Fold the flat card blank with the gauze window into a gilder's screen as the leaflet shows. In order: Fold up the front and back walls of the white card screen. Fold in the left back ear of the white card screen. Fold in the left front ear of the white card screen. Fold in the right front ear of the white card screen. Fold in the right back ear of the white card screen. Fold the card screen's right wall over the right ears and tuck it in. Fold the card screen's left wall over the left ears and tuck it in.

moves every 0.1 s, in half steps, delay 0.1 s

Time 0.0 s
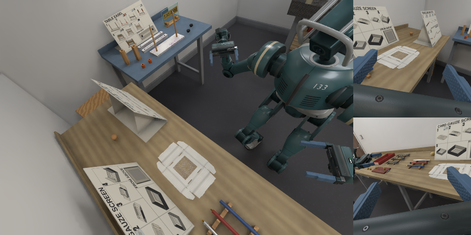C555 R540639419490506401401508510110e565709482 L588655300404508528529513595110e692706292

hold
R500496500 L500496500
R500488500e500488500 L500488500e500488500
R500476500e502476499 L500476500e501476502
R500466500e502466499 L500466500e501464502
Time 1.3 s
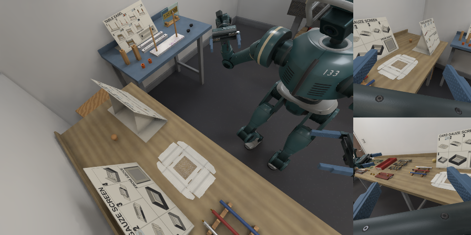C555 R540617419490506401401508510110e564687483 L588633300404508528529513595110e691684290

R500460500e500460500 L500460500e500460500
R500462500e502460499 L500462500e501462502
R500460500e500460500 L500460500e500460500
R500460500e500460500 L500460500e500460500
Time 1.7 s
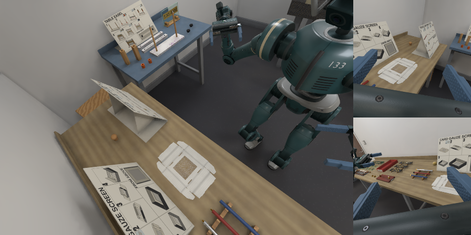C555 R540608419490506401401508510110e564678483 L588624300404508528529513595110e691675290

R500458500e500460500 L500460500e500460500
R500460500e502462499 L500462500e501462502
R500462500e502462499 L500460500e501460502
R500464500e504462498 L500462500e501462502
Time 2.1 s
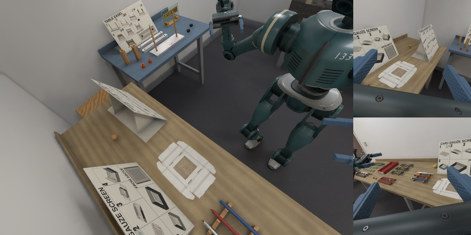C555 R540600419490506401401508510110e564669483 L588616300404508528529513595110e691666290

R500468500e506468494 L500468500e502466508
R500480500e508478493 L500480500e503476510
R500492500
hold
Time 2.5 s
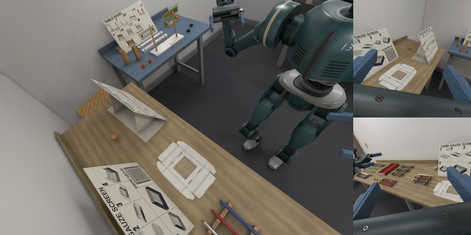C555 R540595419490506401401508510110e565665482 L588611300404508528529513595110e692661292

hold
hold
hold
B502499500
B509495500
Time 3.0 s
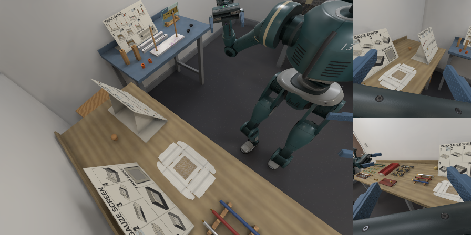C555 R540595419490506401401508510110e565665482 L588611300404508528529513595110e691661292

B519490500
B530484500
B539479500
B546475500
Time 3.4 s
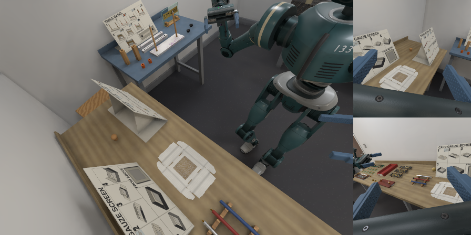C555 R530595418490506401401507510110e551665480 L577611298404508528529513595110e678661290

B551473500
B555471500
B557469500
B558469500
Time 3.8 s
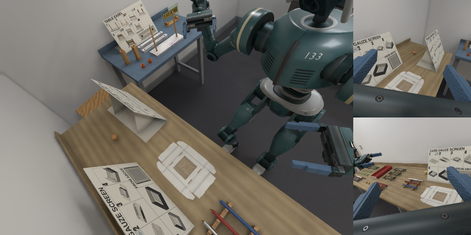C555 R504595413490506401401508510110e525664475 L552611294404508528529513595110e652661285

B556470500
B552472500
B547474500
B541478500
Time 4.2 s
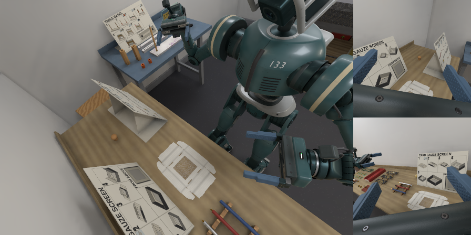C555 R477595409490506401401508510110e499664471 L525611289404508528529513595110e626661281

B533483500
B523488500
L504498500 B513493500
hold
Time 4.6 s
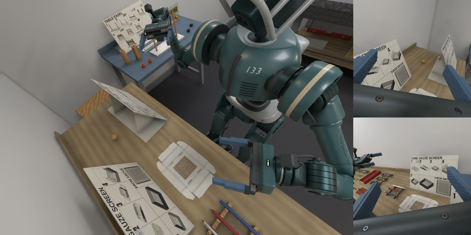C555 R462595407490506401401508510110e487664469 L510611287404508528529513595110e614661279

hold
hold
hold
hold
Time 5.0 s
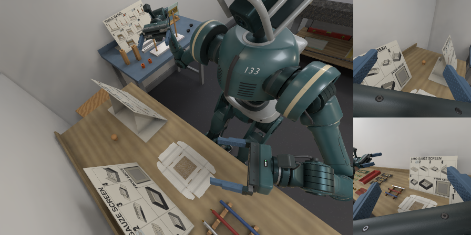C555 R463595407490506401401508510110e487664469 L510611287404508528529513595110e614661279

R483512498503500494460 L489504488503500496460
R468524495508498486460 L479510475506500490460
R452540488515498478460 L467520465509500484460
R444552481519500472460 L458528461512498480460
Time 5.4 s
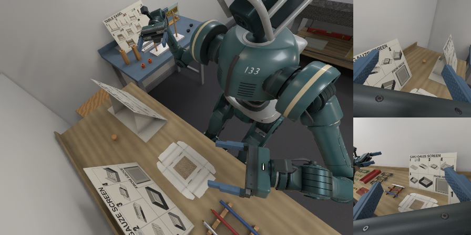C555 R458598406492511401401514510094e487663471 L507612284405512529530509595096e612658275

R447566470522500470460 L454540461513496474460
R454576461525500470460 L452550467514496472460
R466582450528502471460 L454558475514494472460
R478584444527504474460 L457564485516494471460
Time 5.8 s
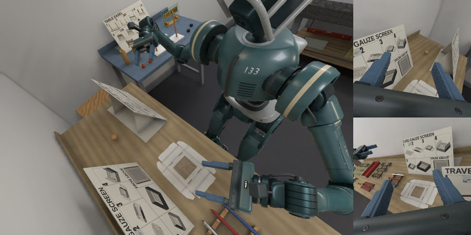C555 R446613399497529404407534513058e486657476 L497622276408527528528493596060e606652269

R491584439527504478460 L460568494516492471460
R503584435528504480460 L462568502514490472460e463506495
R513582431526502481464e474452519 L464570509514490472463
R521580429525502484500 L466570512515490473500
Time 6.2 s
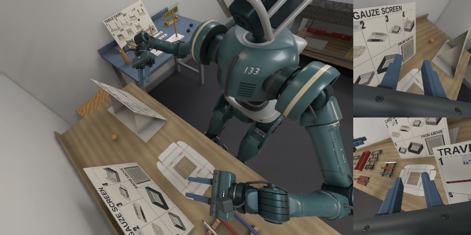C555 R445632385501548412414546524022e482649480 L488637275414543527518477596024e598653268

R529576432525504487500 L469568515513490474500
R532570434521502488500 L473566517512490475500
R532558441518502490500 L477556517510490476500
R529548452517502493500e450454480 L481546515507490480500
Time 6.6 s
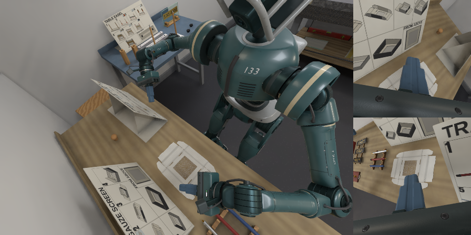C555 R451650369506564423420549534000e471634480 L481653279423558525504465593000e590655268

R530542459515502494500e461508462 L483540514507492484500
R534544454515502494500 L480546518508492482500
R545556441518502492500 L475556521510488476500
R554564432523502492500 L472564524511484474500
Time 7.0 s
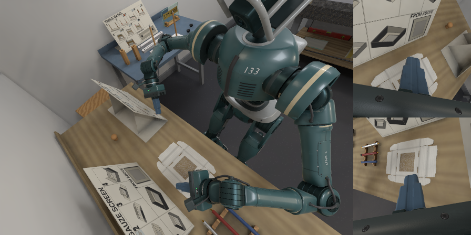C555 R457659360508571430423549541000e463643467 L477662282429566524494460591000e583657270

R560564431525502491500 L469566526511482471500
R565562435526502493500 L469564526510480469500
R568562437526502493500 L469560526509478470500
R570558441524502494500 L469558526509478470500
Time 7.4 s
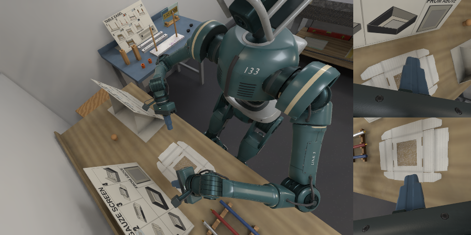C555 R470674345513583445427545551000e460658442 L471676288442579521472457586000e571659274

R570554445524502494500 L467552523509478470500
R567548452522502495500 L468546520507478471500
R564540458520502496500 L468538517504478475500
R556532469519500497500 L473530513504480477500
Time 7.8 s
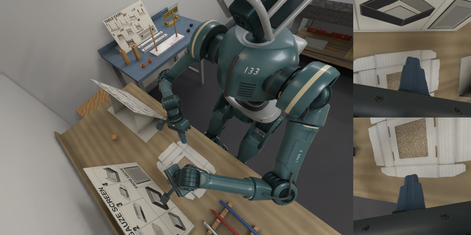C555 R485685334516590460430539560000e463665421 L464687293457589517449461576000e558659279

R546524475515500499500 L479522507503484480500
R530518484509500500500 L485514506502490487500
R514508492 L493506504500496496500
hold
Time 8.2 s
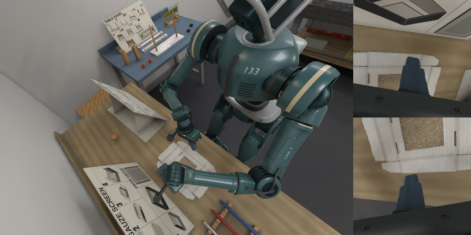C555 R494690329517594469430534563000e465666413 L459691294467593514437467570000e551657282

hold
R506518506514504504500 L499518498492500490500
R512540514527508508500 L496540497487500480500
R519558517533508509500 L495558498483502473500
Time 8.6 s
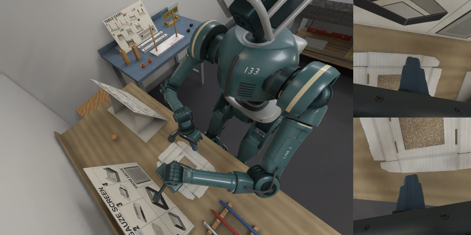C555 R495695330514597478431525568000e466667410 L459695294473596510435475571000e547656284

R523570521533508509500e507498467 L496568497480504472500
R521570522533508509500e503490464 L496566497481504474500
R518560520531508510500e500486463 L496560497483502477500
R511540512519504506500e502490474 L497540499491500487500
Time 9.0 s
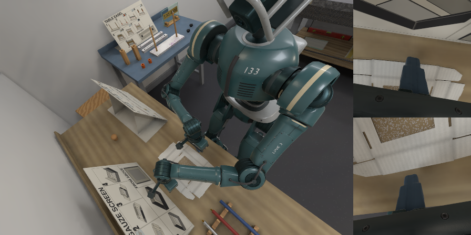C555 R499708334507600499434506575000e468665402 L458708293491600498434495575000e537653292

R502524504 L500524500
R501516502 L500516500
R501514502500500500500 L501514502
R500512500 L500510500
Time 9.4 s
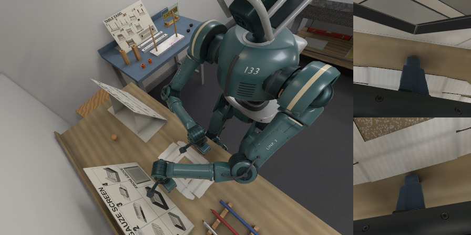C555 R500712335505600504435500576000e468665401 L458713293495600495434500575000e536653293

hold
hold
R493508492 L508506510
R484502484 L517504518
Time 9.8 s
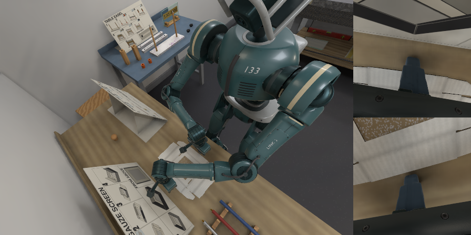C555 R500712335505600505435500576000e468665401 L459713294494600495433500575000e536653293

R479502478 L520504521
R482502480 L518504515e514516501
R479502482495502503500 L515504519505502497500
R478502485491502500500 L514506522510502497500
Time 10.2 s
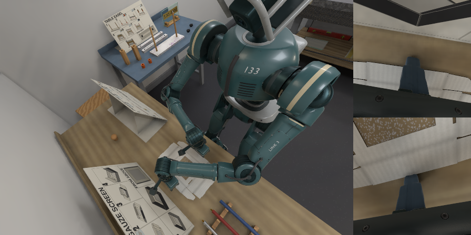C555 R499712334508599507434500575000e468664399 L460712295491599493433500574000e539656292

R478500485484504495500 L513506520517502502500
R480500484476506490500 L515504519524504510500
R480500484471506489500 L515504519527504512500
R480498484470504487500 L515506519529502511500
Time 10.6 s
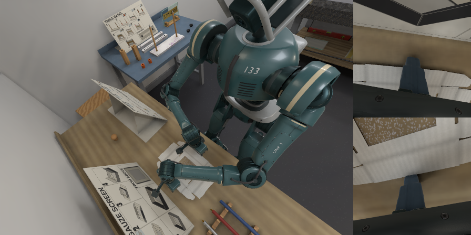C555 R499712334520598493437518575000e466666407 L460711295479598506435482574000e545659289

R480500484477490492500 L515508519524490507500
R479502486484478500500 L516510516518478499500
R482496487487486505500 L513504516513484495500
R483488489489500504500 L509496513511498496500
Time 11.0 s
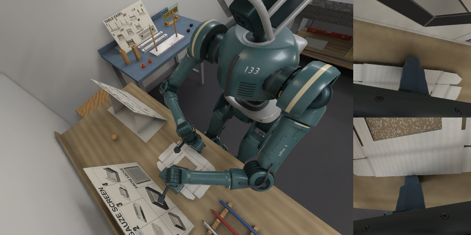C555 R499711334526596489430527566000e465665412 L460711295474596510428473564000e550662288

R484480488489506501500 L509490513510506497500
R484476488489506501500 L509486513508508498500
R483478486491506500500 L510484515509508500500
R481480483493508499500 L513486516507506501500
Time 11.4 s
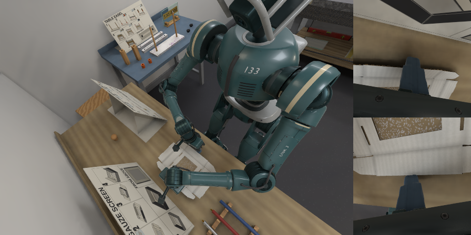C555 R498708333527595484432531567000e464665413 L461707296473595515431470566000e551661287

R478486480492508498500 L517492518507506501500
R474492478493506499500 L520498521507506501500
R472498474496504500500 L525504525
R473502472496502502500 L526504527
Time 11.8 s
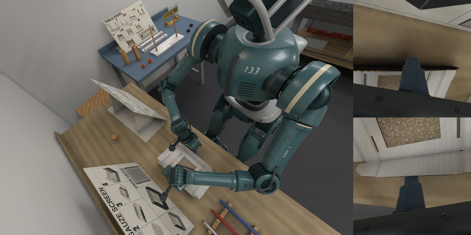C555 R494705329528594480436534568000e463664413 L465706300472594519434466567000e555663286

R476506477490500510500 L522508524
R479510482480500518500 L518510520
R486514487478502521500 L512512514
R490514490478502521500 L508510510
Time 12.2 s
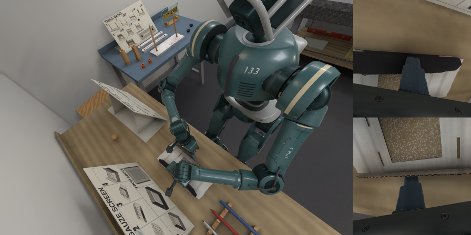C555 R490707325518593469432534565000e463664414 L469708304472594520434466567000e558665286

R494516494482500517500 L506512506502500499500
R500514500487500514500 L502512504
R512506509491500509500 L494506494
R520498521494500506500 L483502482
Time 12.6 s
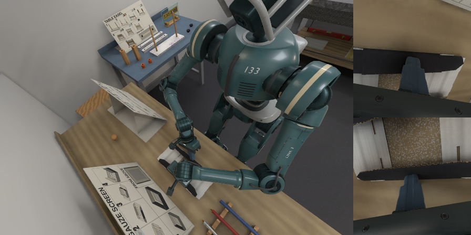C555 R490709326507591459428533561000e464666419 L468708303472594520434466567000e558665286

R525496525 L474500473
R528498526498500501500 L471498472502500499500
R528498526 L474496473
R520492528 L477496474
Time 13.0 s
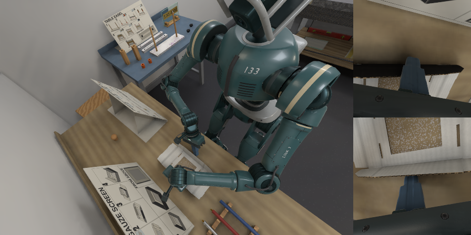C555 R495708331506590457428533561000e466668424 L463708298473594521434466567000e553662286

R493468533502502504500 L494496472499500503500
R462446539504504507500 L513498470498498505500e522508490
R431452536505506509500 L523498467498498505500
R411472526508506510500 L524498469498498505500
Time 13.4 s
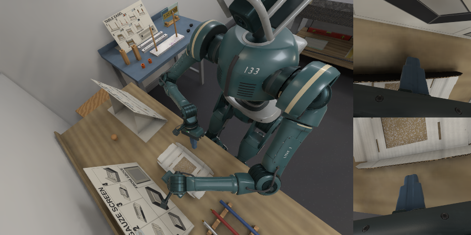C555 R489699338501591459428529563000e461663429 L465708292471593520434465566000e555662284

R402490517508506510500 L524498469498498505500
R401500511506506511500 L528500471500498504500
R403516503507506512500 L528500473501496506500
R410532494507506512500 L527500474501496506500
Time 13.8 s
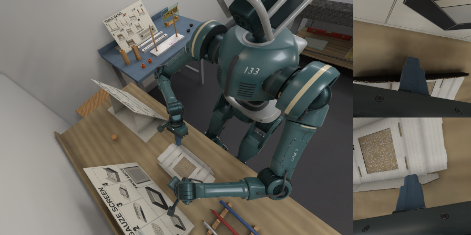C555 R467699341492593464429520568000e457657434 L470707286466592519434462565000e563663281

R431548483504506511500 L529500475498498505500
R458556477502506508500 L530500476498498505500
R482546485 L528500480500498504500
R496530493501500502500 L524500482500498504500
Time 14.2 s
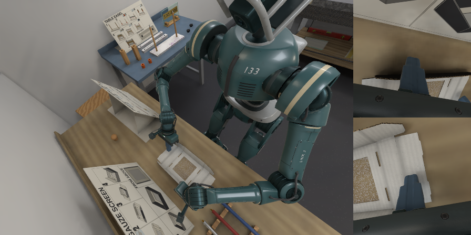C555 R457710338486593467431515571000e458659430 L477707281462591518435460564000e572664278

R500524500501500502500 L519500485500498504500
R502526499 L517500489500498504500
R503528501 L508502493
hold
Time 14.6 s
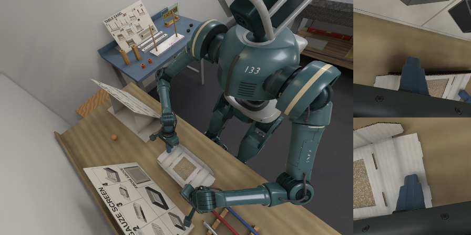C555 R457711337484593466431514571000e458659430 L480707278459589518435458563000e577664277

hold
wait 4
L496502497
hold
hold
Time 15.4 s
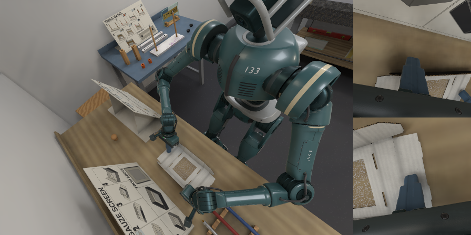C555 R457711337484593466431514571000e458659430 L480707278459589518435458563000e576664277

hold
L515504519
L531506540500498500500
L536506549
